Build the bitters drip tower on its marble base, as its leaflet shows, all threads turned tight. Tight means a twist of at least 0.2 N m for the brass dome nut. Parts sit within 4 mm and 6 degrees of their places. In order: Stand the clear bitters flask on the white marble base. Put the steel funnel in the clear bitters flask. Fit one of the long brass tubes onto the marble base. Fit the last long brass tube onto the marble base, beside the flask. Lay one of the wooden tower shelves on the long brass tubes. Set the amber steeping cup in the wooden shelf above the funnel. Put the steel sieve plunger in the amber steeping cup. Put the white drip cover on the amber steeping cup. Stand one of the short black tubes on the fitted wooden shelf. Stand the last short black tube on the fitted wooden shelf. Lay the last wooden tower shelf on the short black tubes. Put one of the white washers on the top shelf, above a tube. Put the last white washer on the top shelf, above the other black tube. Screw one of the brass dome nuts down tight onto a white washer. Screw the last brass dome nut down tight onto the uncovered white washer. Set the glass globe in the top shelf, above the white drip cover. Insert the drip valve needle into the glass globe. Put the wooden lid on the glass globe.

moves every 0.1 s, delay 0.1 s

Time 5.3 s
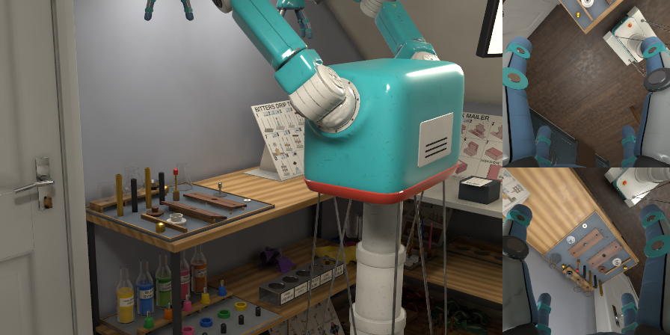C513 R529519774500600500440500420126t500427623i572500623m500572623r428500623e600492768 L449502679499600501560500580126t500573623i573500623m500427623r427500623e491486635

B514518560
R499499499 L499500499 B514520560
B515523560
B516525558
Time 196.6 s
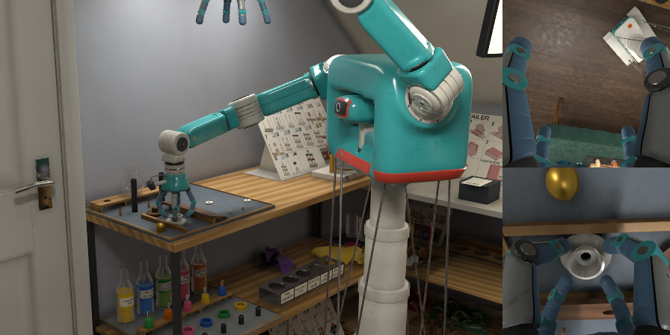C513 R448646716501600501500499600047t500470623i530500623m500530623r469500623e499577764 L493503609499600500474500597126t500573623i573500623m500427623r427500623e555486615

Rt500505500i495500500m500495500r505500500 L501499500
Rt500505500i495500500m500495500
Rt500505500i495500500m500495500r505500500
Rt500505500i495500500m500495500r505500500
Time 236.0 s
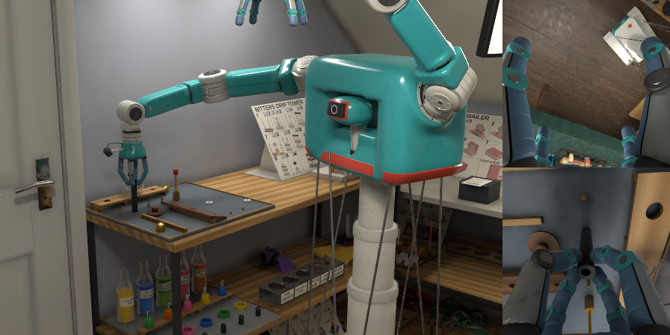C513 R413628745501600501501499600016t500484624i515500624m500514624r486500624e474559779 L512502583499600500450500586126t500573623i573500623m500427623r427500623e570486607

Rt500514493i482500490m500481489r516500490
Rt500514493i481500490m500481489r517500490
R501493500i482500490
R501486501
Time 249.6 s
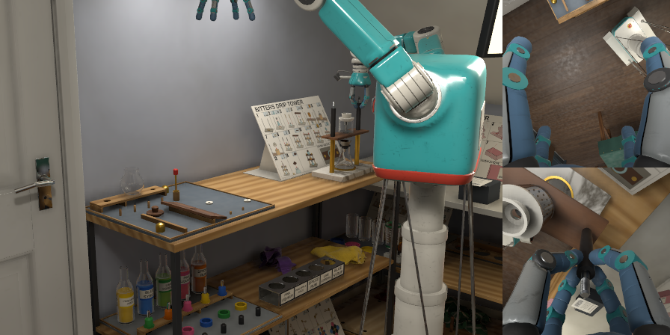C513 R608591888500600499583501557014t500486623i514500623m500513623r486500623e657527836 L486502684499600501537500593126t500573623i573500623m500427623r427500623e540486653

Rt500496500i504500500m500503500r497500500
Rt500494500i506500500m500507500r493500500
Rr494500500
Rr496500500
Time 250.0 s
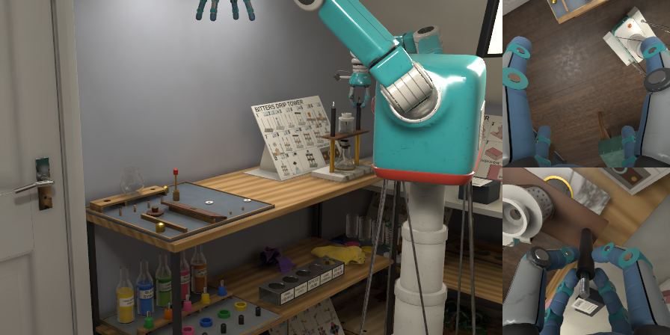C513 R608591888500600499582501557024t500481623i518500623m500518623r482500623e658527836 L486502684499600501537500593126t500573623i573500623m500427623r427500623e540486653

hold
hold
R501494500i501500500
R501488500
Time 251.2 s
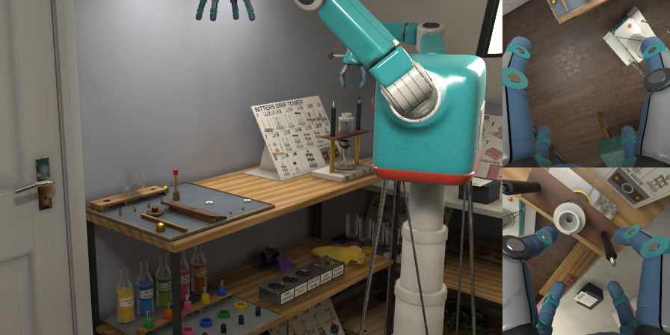C513 R597570876497600499577503564085t500450624i549500624m500549624r451500624e658524835 L486502684499600501537500593126t500573623i573500623m500427623r427500623e540486653

R466501459500494502500t500487499
R465501459500493502500i506500499
R466501458500493502500
R466502458499494503500e481498502
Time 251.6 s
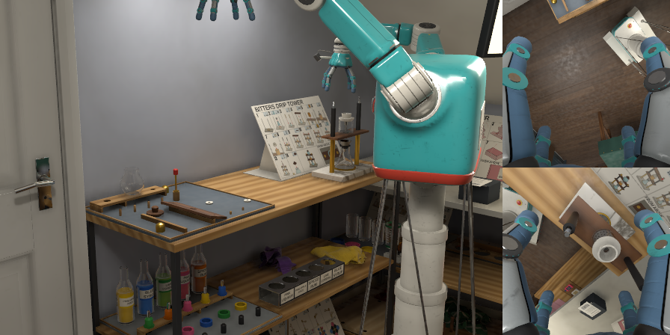C513 R582571858494600499570504571120t500433623i567500623m500567623r433500624e654524836 L486502684499600501537500593126t500573623i573500623m500427623r427500623e540486653

R466504459499494503500e479499502
R467508461500493502500
R470516463500493502500
R472521465499494502500
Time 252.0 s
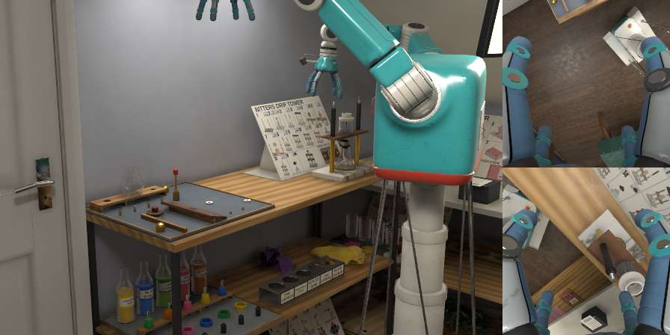C513 R567574841491600499563507578121t500433623i567500623m500567623r433500624e645524837 L486502684499600501537500593126t500573623i573500623m500427623r427500623e540486653

R476526470499494502500
R480531475500494502500
R485538481500495502500
R488544485499494502500
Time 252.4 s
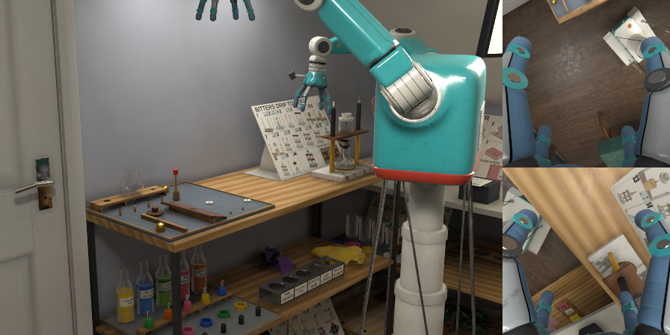C513 R556587829489599497555509583121t500433623i567500623m500567623r433500624e635529838 L486502684499600501537500593126t500573623i573500623m500427623r427500623e540486653

R492548489499494503500
R496550493500494503500
R498548497500494502500e492518501
R500545499499494502500e494518501
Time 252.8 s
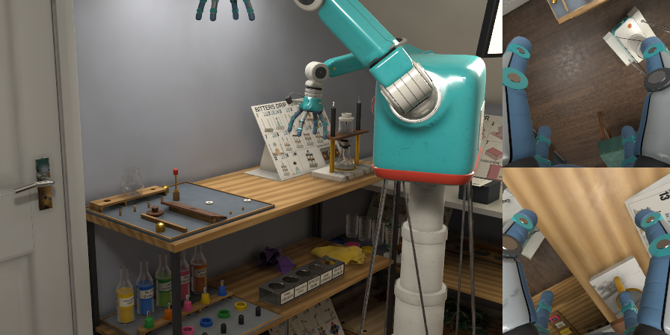C513 R553609825486599495547511587121t500433623i567500623m500567623r433500624e630537839 L486502684499600501537500593126t500573623i573500623m500427623r427500623e540486653

R501534500499495502500e496514500 Le500500500
R501521500
R500509500500499501500
R501502500
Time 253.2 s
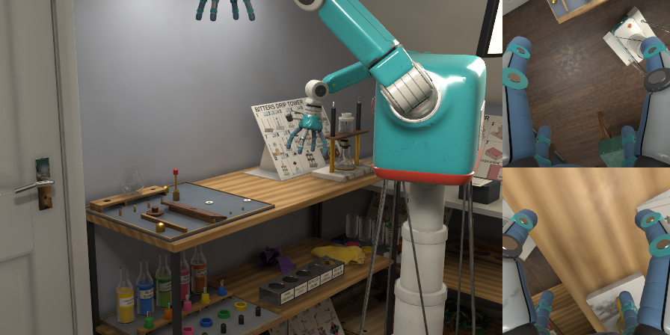C513 R553622825485599493542513590121t500433623i567500623m500567623r433500624e627543839 L486502685499600501537500593126t500573623i573500623m500427623r427500623e540486653

hold
hold
hold
hold
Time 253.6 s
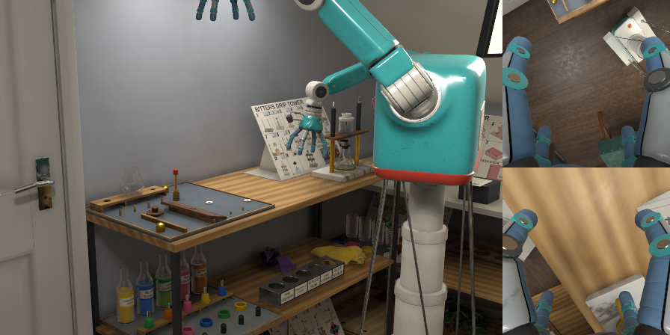C513 R553622825484599493542513590121t500433623i567500623m500567623r433500624e628543840 L486502684499600501537500593126t500573623i573500623m500427623r427500623e540486653

B500500501
B503500509
B506500523
R499500499 L499499499 B509501540
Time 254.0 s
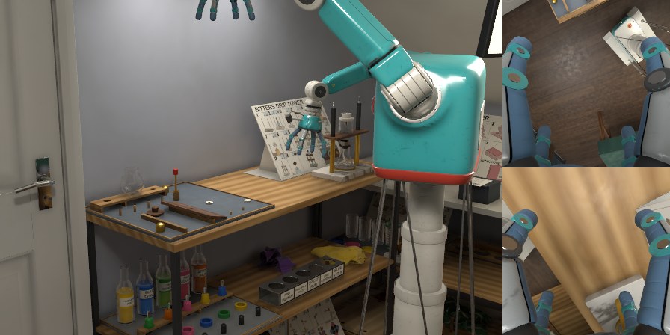C513 R551622825484599493541513590121t500433623i567500623m500567623r433500624e627543840 L485502683499600501536500593126t500573623i573500623m500427623r427500623e540486653

R498499498 B513502553
L499499498 B516503563
B518505571
R500499499 B520507573
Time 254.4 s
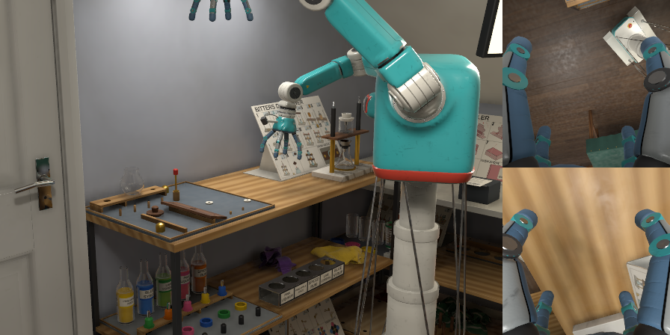C513 R525622814486599490526513596121t500433623i567500623m500567623r433500624e601543842 L484502664499600501520500598126t500573623i573500623m500427623r427500623e542486644

B520510566
L500500499 B520512556
B519515544
B516517534
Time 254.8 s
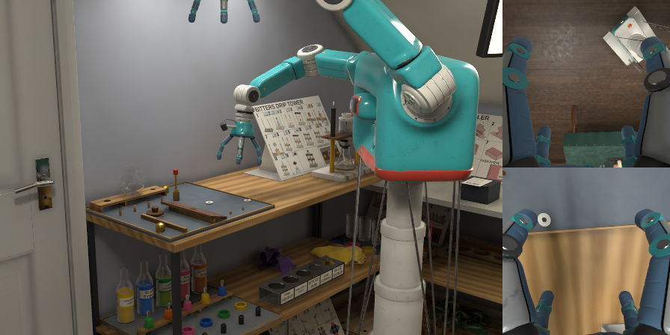C513 R490622791489599487501513599121t500433623i567500623m500567623r433500624e557544836 L487502635499600500495499600126t500573623i573500623m500427623r427500623e549485630

B513519522
B510520510
R502499501 L501498501 B506522498
hold
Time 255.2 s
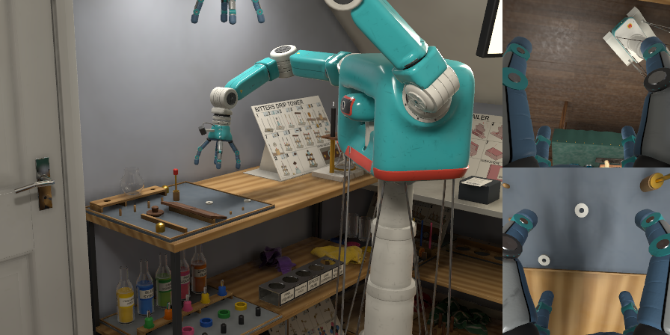C513 R475622778490599486491513599121t500433623i567500623m500567623r433500624e533544829 L489503623499600500484499599126t500573623i573500623m500427623r427500623e553485623

L504497503
R502497501
hold
hold
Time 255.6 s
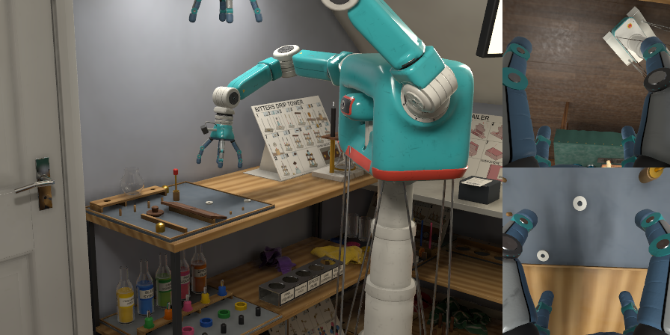C513 R477622781490599486492513599121t500433623i567500623m500567623r433500624e535543830 L488502625499600500486500599126t500573623i573500623m500427623r427500623e551485625

hold
hold
hold
hold
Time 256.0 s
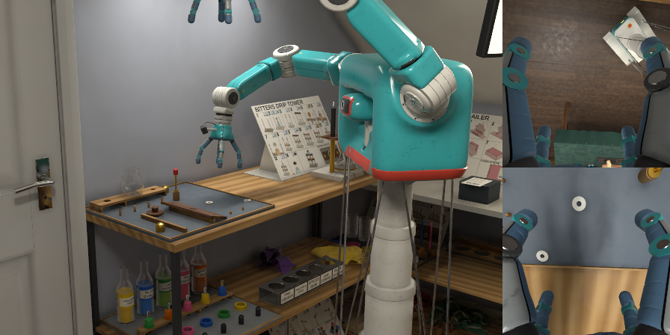C513 R477622781490599486493513599121t500433623i567500623m500567623r433500624e535543830 L488502625499600500486500599126t500573623i573500623m500427623r427500623e550486625

hold
R498500494 B500500500
R496501486
R491503474499500501500
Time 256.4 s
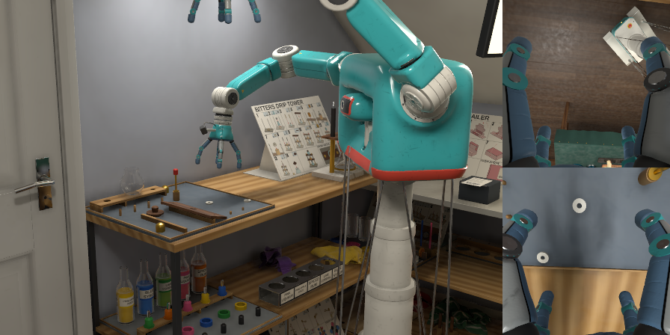C513 R476623779490599486493513599121t500433623i567500623m500567623r433500624e535544830 L487502626499600500487500599126t500573623i573500623m500427623r427500623e550486625

R487505464499500502500
R484506454499500502500
R482507450498500502500
R482508452498500502500 L501499499
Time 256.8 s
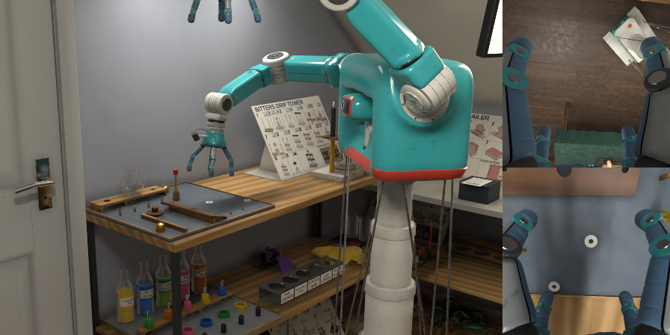C513 R470626763488598485492514599121t500433623i567500623m500567623r433500624e526548821 L487502626499600500487500599126t500573623i573500623m500427623r427500623e550486625

R484508456499500502500
R487511463499500502500
R489516470499500502500
R490522477499500502500
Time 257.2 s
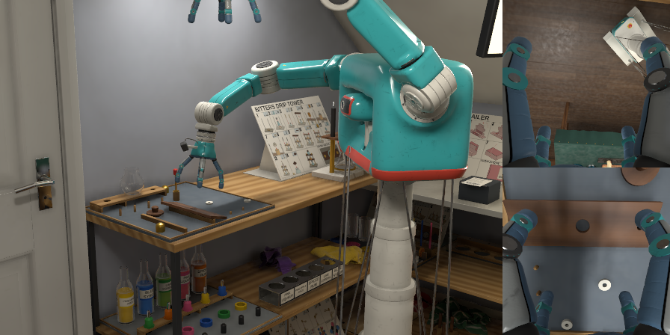C513 R462631745486598483492516598121t500433623i567500623m500567623r433500624e516555807 L488502625499600500487500599126t500573623i573500623m500427623r427500623e551485624

R492524483499500502500
R495520489
R498514495
R500507498
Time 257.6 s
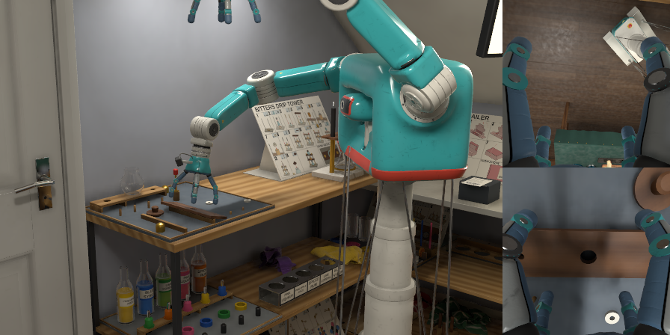C513 R459640738484597482492517598121t500433623i567500623m500567623r433500624e513562798 L487502625499600500486500599126t500573623i573500623m500427623r427500623e551485624

R501502500
hold
hold
R501498501 L501498501
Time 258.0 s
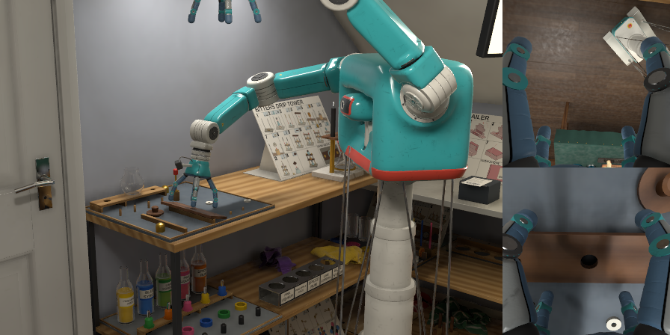C513 R459642738484597482491517598121t500433623i567500623m500567623r433500624e513563797 L488502625499600500486500599126t500573623i573500623m500427623r427500623e551485624

R501500502
R501501503500501500500
R501502503
R502502502
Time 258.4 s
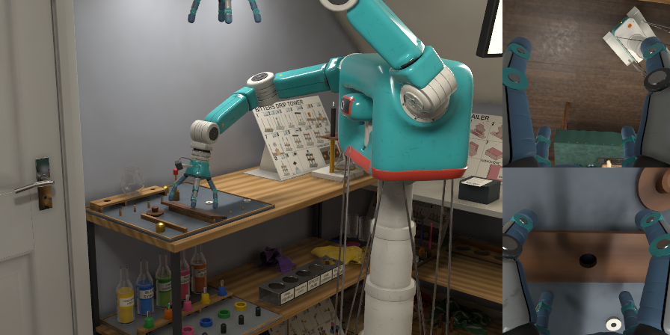C513 R459643738484597482492517598121t500433623i567500623m500567623r433500624e513564797 L487502625499600500486500599126t500573623i573500623m500427623r427500623e550486625

R502503502
R501503503499501500500
R501503503
R501502502
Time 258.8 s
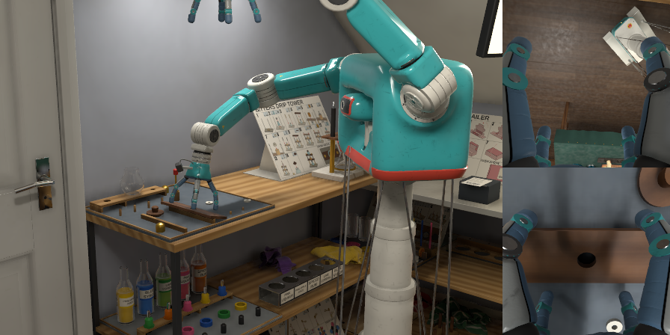C513 R459645739484597482493517598121t500433623i567500623m500567623r433500624e514565797 L487502625499600500486500599126t500573623i573500623m500427623r427500623e550486625

R501502501
R501502500
R501502500
R501502499
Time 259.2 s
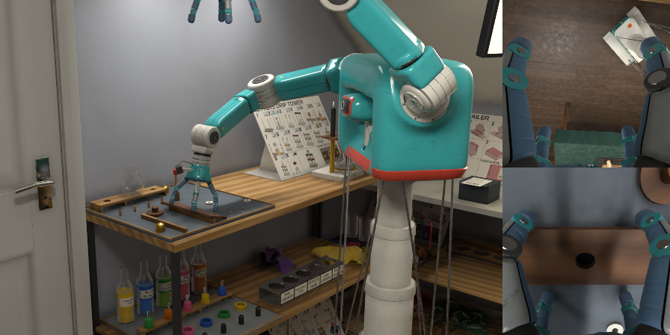C513 R459646740484597482493517598121t500433623i567500623m500567623r433500624e514566797 L487502625499600500486500599126t500573623i573500623m500427623r427500623e550486625

R500502499
R500501499
R500501500
R501498500
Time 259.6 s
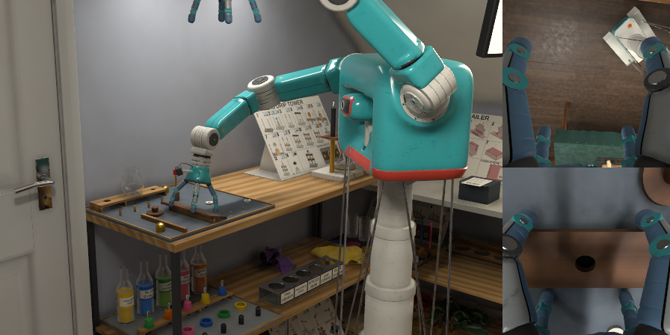C513 R459647740484597482493517598121t500433623i567500623m500567623r433500623e514566797 L488502625499600500486500599126t500573623i573500623m500427623r427500623e550486625

hold
hold
hold
hold
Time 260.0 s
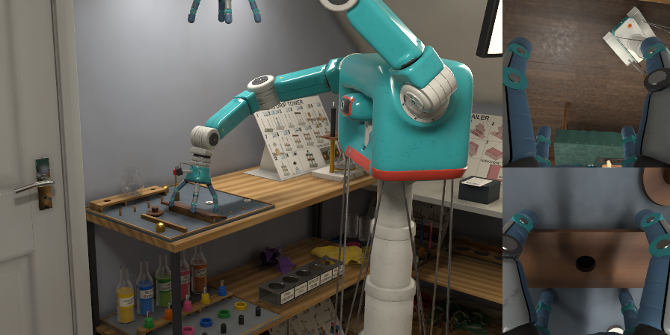C513 R459647739484597482493517598121t500433623i567500623m500567623r433500623e514566797 L487502625499600500486500599126t500573623i573500623m500427623r427500623e550486625

hold
R501500500t500507500i495500500m500495500r504500500
R501501500
R501501500i495500500m500495500r505500500
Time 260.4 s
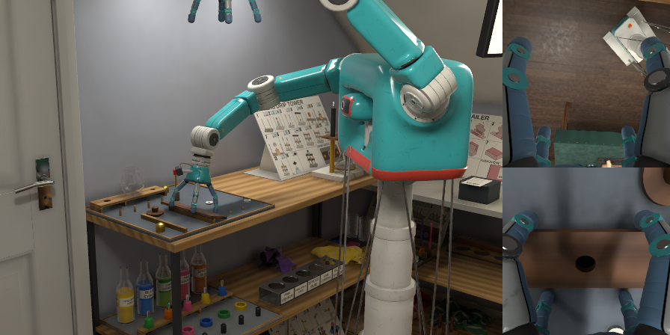C513 R459647739484597482493517598115t500436623i565500623m500565623r433500623e514566797 L488502625499600500486500599126t500573623i573500623m500427623r427500623e550486625

R500502499i495500500m500495500r506500500
Rt500501500i495500500m500495500
R500502499500500501500t500501500i495500500m500494500r508500501
Rt500502500i495500500r508500501
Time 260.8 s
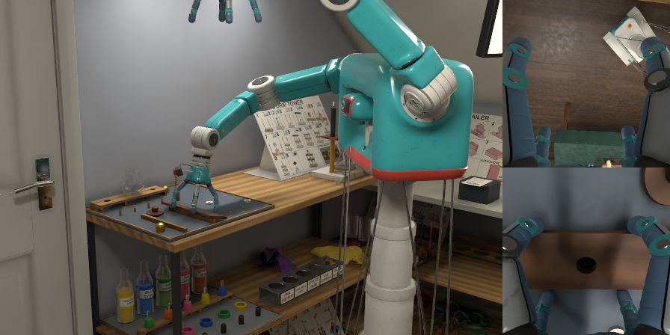C513 R459648739484597482493517598108t500440623i559500623m500562623r434500622e514567796 L488502625499600500486500599126t500573623i573500623m500427623r427500623e550486625

Rt500502500i495500500m500493500r509500501
R500501500t500502500i499500500m500499500
Rt500503500m500499501r509500502
Rt500498500r509500501
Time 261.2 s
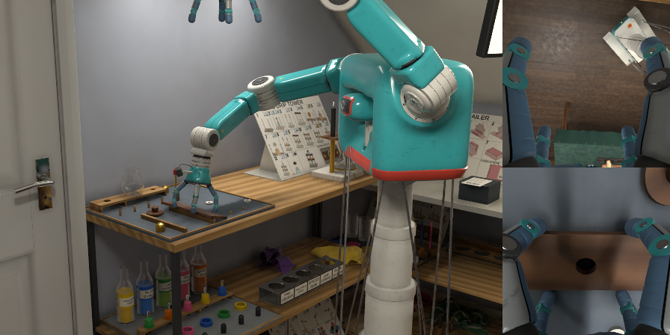C513 R459648739484597482493517598105t500442623i557500623m500560622r437500622e514567796 L488502625499600500486500599126t500573623i573500623m500427623r427500623e550486625

Rr509500501
hold
Rt500506501i490500501m500490502r509500502
Rt500513501i480500500m500480501r518500501
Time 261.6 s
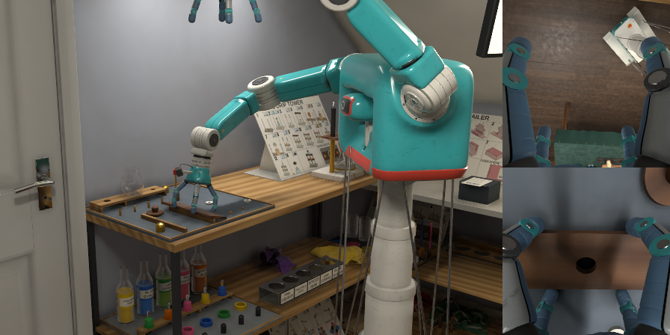C513 R459648739484597482493517598107t500440623i558500623m500560623r442500622e514567796 L488502625499600500486500599126t500573623i573500623m500427623r427500623e550486625

Rt500519501i473500499m500471500r526500500
Rt500517500m500472499r527500499
hold
Rm500474499
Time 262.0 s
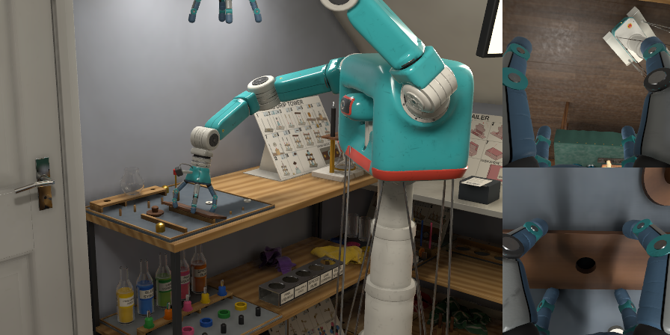C513 R459647739484597482493517598101t500444624i554500623m500558623r444500623e514567796 L488502625499600500486500599126t500573623i573500623m500427623r427500623e550486625

R500501500
R501498500r524500499
R501493500500501500500
R503484503500503500500
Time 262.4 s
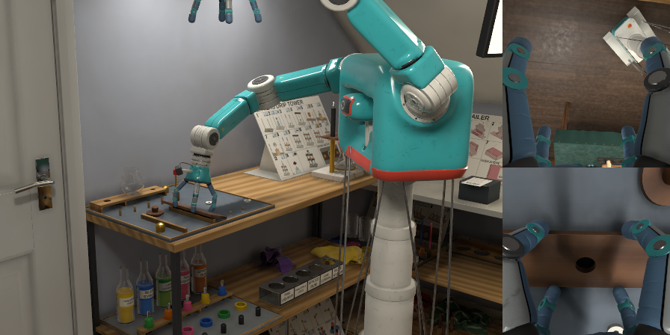C513 R459647739484597482494517598097t500445624i553500623m500555623r447500623e514566796 L488502625499600500486500599126t500573623i573500623m500427623r427500623e550486625

R506476506500505500500
R510476510500506500500
R513479514501506499500
R516484518501506499500
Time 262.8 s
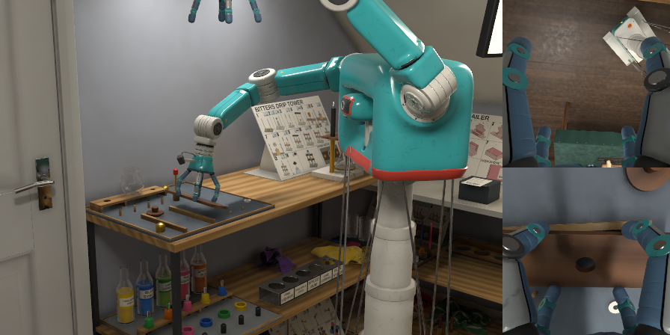C513 R462638743483597484501516599096t500445624i553500623m500555623r447500623e515561801 L488502625499600500486500599126t500573623i573500623m500427623r427500623e550486625

R519488522501507499500
R524489528501508498500
R528489532501509498500
R527490531501509498500
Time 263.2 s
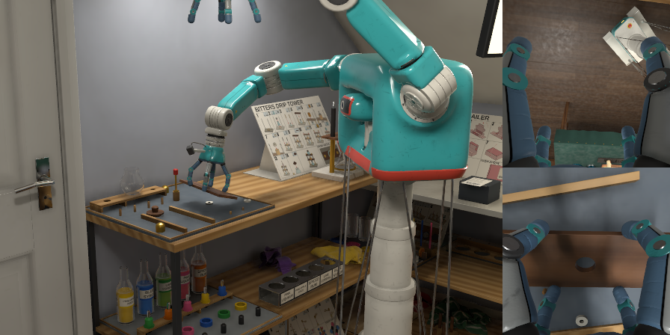C513 R471633753483598488513514598096t500445624i553500623m500555623r447500623e519556812 L487502625499600500486500599126t500573623i573500623m500427623r427500623e550486625

R524492527501508498500
R517494519501506498500
R511495512501504499500
hold
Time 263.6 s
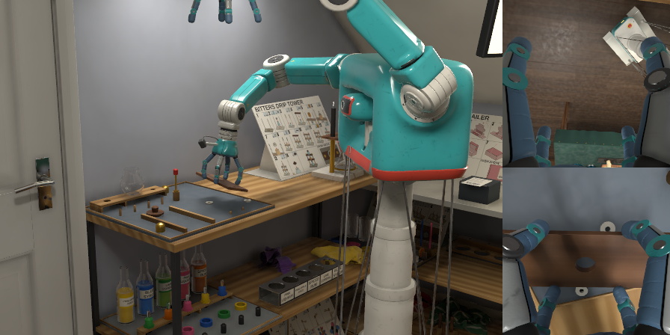C513 R480631763485598491524513596096t500445624i553500623m500555623r447500623e527551822 L488502625499600500486500599126t500573623i573500623m500427623r427500623e550486625

R502498501
hold
hold
B498500496
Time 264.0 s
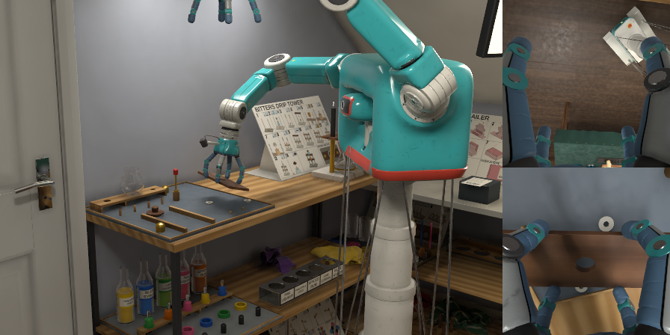C513 R481630764485598491524512596096t500445624i553500623m500555623r447500623e528551823 L488502625499600500486500599126t500573623i573500623m500427623r427500623e550486625

B494500486
R502498501 B488500471
L504497502 B481500456
R503498502 B475499444
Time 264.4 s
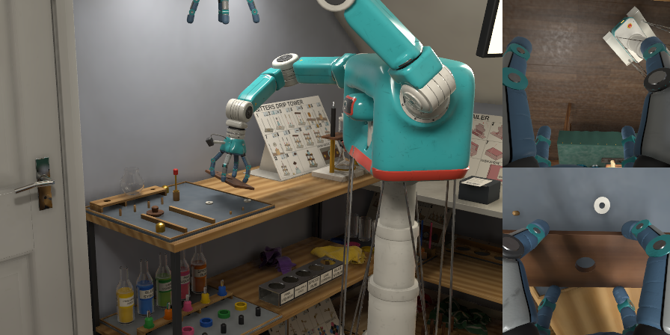C513 R488631770485598492530512595096t500445624i553500623m500555623r447500623e536550826 L487503631499600500492500600126t500573623i573500623m500427623r427500623e550485626

R502498501 B472498434
R501498500 L500499500 B470497424
L499500501 B469496415
R501499501 B470495410
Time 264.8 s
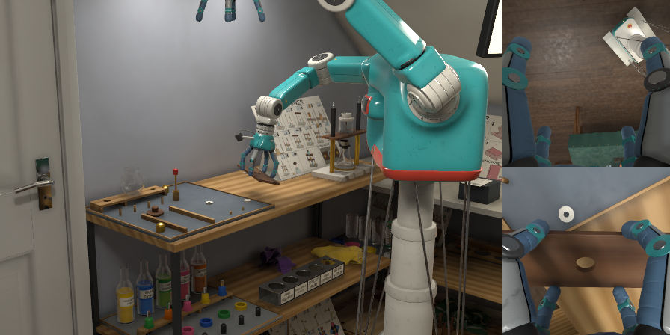C513 R512630786483598495543512589096t500445624i553500623m500555623r447500623e566550833 L490502649499600500507500600126t500573623i573500623m500427623r427500623e551486634

L501498501 B472493411
B475491418
B480490429
B487488443
